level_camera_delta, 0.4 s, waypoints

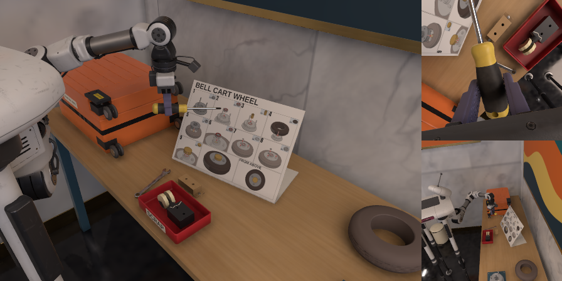R -127 463 884, 0 100 0, 11 0 -99, 33. Base. Camera 745, 0 55 84, 100 0 0

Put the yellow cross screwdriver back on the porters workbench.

R501500500500500500469 B523429413
